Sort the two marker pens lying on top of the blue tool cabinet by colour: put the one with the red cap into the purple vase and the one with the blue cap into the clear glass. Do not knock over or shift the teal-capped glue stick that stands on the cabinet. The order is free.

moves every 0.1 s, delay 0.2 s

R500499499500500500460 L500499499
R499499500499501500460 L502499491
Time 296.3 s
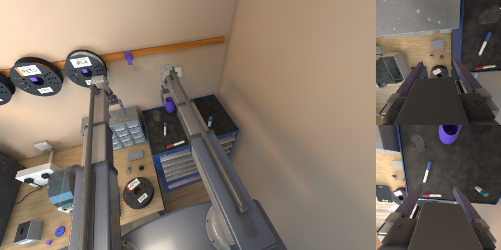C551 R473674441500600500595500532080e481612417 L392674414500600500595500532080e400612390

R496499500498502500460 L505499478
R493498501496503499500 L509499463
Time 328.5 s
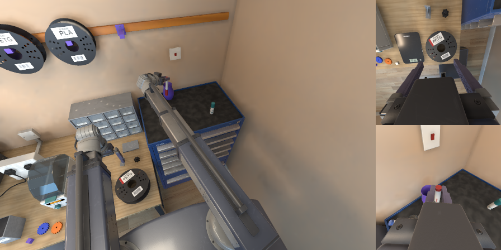C551 R467637470535540585592503460016e457612397 L410674334500600500595500532080e420612311

R498493537
R500498522
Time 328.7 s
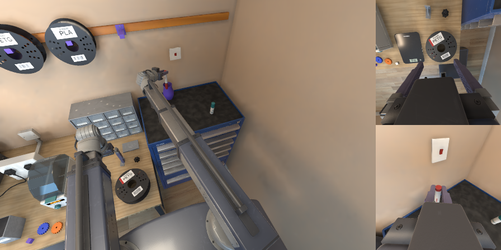C551 R465632479534533588593500464016e456612404 L410674334500600500595500532080e420612311

hold
hold
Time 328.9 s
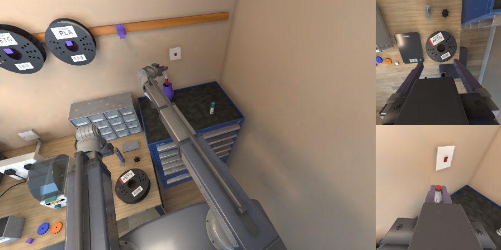C551 R465632486534532588593500464016e455612409 L410674334500600500595500532080e420612311

L500499499
hold
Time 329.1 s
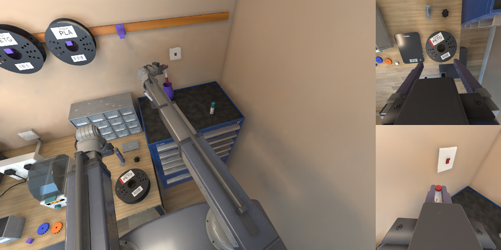C551 R465632487534532588593500464016e455612410 L410674334500600500595500532080e420612311

R500501499 L500501500
R500505499e500507500 L500506500e500507500
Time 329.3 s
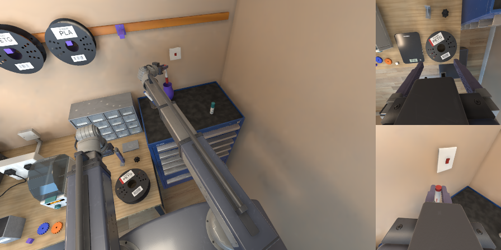C551 R465632487534532588593500464016e456612409 L410674334500600500595500532080e420612311

R500512500e500514500 L501513499e500514500
R501520500e501520500 L501520499e500520499
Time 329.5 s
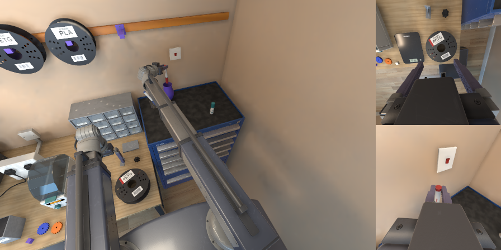C551 R465632487534532588593500464016e455612409 L410674334500600500595500532080e420612311

R501527500e501524501 L500527500e500524500
R501531499e501525501 L500531500e500525500
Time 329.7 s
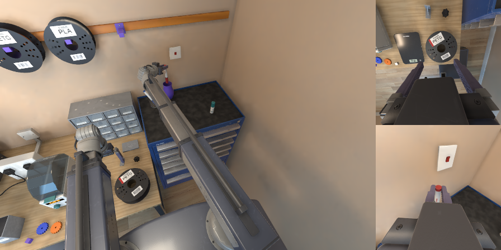C551 R465632487534531588593500464016e455613410 L410674334500600500595500532080e420613311

R500529499e500524501 L500530500e500524500
R500527499e500524500 L501530499e500524499
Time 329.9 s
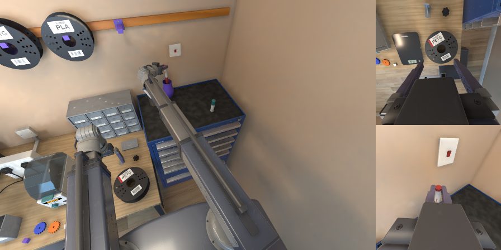C551 R465632487534532588593500464016e456613410 L410674334500600500595500532080e420613311

R500526500e500524500 L501531499e500524500
R500526500e500524500 L500530499e500524500
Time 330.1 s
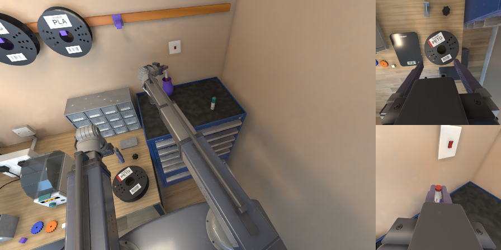C551 R465633487534533588593500464016e456613410 L410674334500600500595500532080e420613311

R500525500e500524500 L500529500e500524500
R501526499e501524500 L500530500e500524500
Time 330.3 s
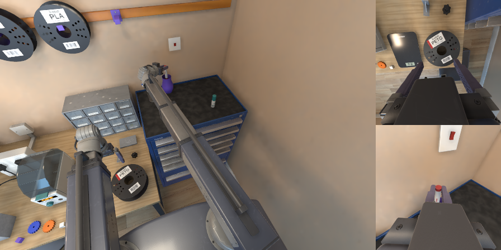C551 R465633487534533588593500464016e456613410 L410674334500600500595500532080e420613311

R500525499e501524500 L501529500e500524500
R500522499e500524499 L500526500e500524500
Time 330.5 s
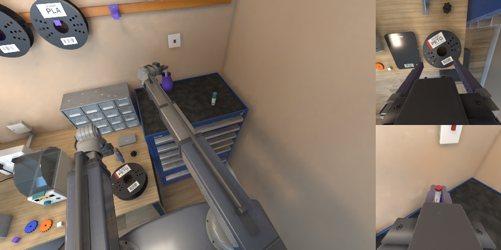C551 R465633487534533588593500464016e456613410 L410674334500600500595500532080e420613311

R500516500e500521499 L500520500e500521500
hold
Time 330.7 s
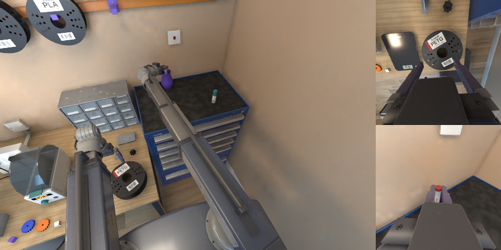C551 R465632487534533588593500464016e455613410 L410674334500600500595500532080e420613311

hold
R501498499 L501498499
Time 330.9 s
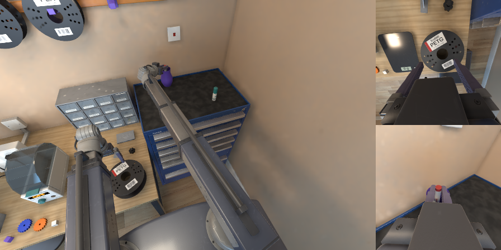C551 R465632487534532588593500464016e455612409 L410674334500600500595500532080e420612311

hold
hold
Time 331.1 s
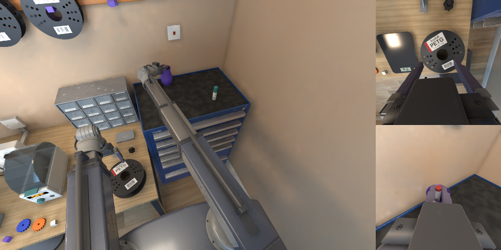C551 R465632487534531589593500464016e455612409 L410674334500600500595500532080e420612311

hold
R500499499500500500528
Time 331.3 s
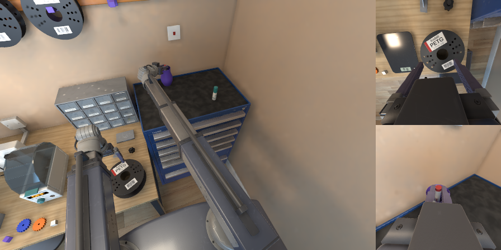C551 R465632487534532588593500464016e456612409 L410674334500600500595500532080e420612311

hold
hold
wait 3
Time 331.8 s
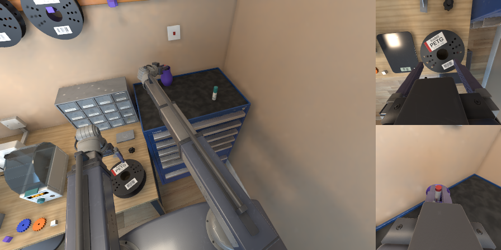C551 R465632487534532588593500464023e455612409 L410674334500600500595500532080e420612311

hold
hold
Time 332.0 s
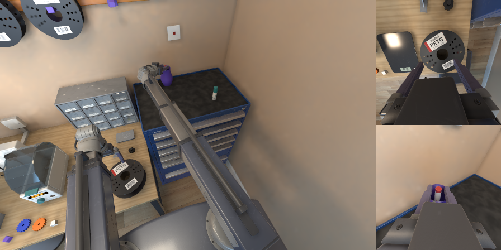C551 R465632487534532588593500464041e455612409 L410674334500600500595500532080e420612311

R499494496502500499500
R496485487506500498500
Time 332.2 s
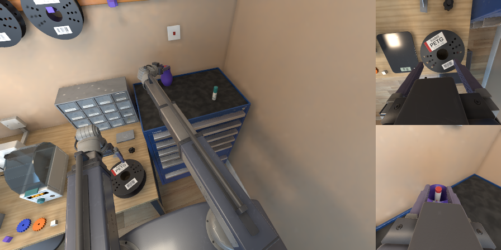C551 R465632487534532588593500464044e455612409 L410674334500600500595500532080e420612311

R492474477511500496500
R489463467516500494500
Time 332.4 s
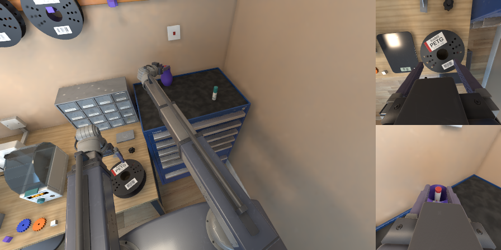C551 R464630485535528589593500464044e455612407 L410674334500600500595500532080e420612311

R486457462518500493500
R485454459520500493500
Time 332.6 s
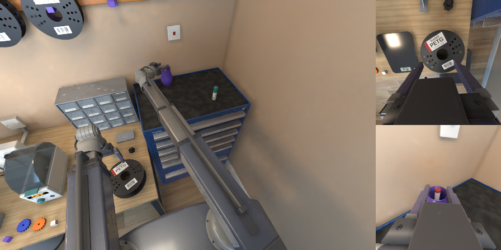C551 R462623479536518592593500464044e453612400 L410674334500600500595500532080e420612311

R486456462519500493500
R488462468516500494500
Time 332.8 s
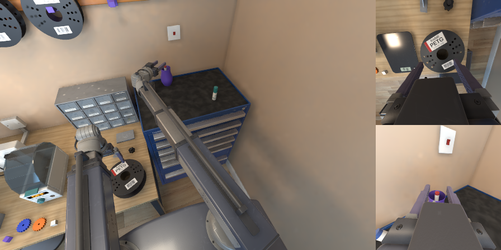C551 R459615471536505593593500464044e450612392 L410674334500600500595500532080e420612311

R492472477512500495500
R496485488
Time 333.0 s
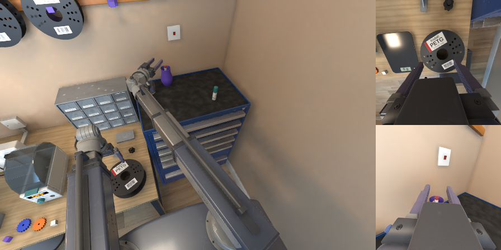C551 R457607464536493593593500464044e449612386 L410674334500600500595500532080e420612311

hold
R501498500
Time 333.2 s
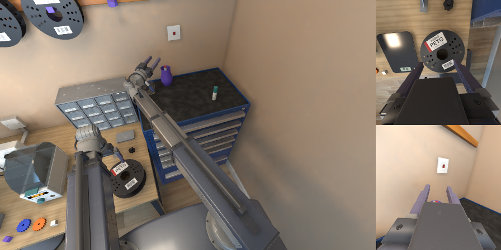C551 R455604461535487593593500464044e448612383 L410674334500600500595500532080e420612311

hold
hold
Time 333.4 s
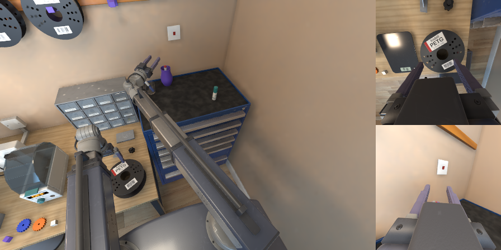C551 R455604461536487593593500464044e448612383 L410674334500600500595500532080e420612311

hold
hold
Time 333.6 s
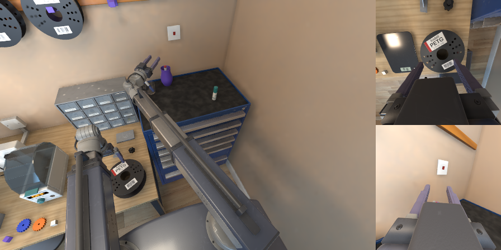C551 R455604461536487593593500464044e448612383 L410674334500600500595500532080e420612311

hold
hold
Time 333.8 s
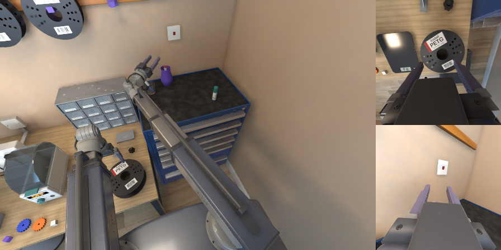C551 R455604461536487593593500464044e448612383 L410674334500600500595500532080e420612311

hold
hold
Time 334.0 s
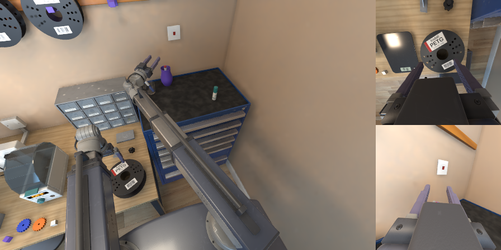C551 R455604461536487593593500464044e448612383 L410674334500600500595500532080e420612311

hold
hold
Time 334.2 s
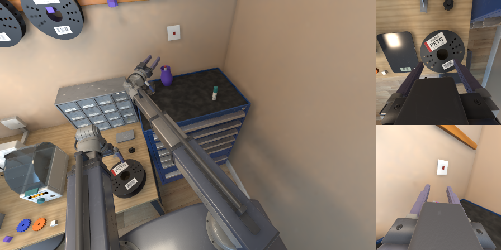C551 R455604461536487593593500464044e448612383 L410674334500600500595500532080e420612311

done
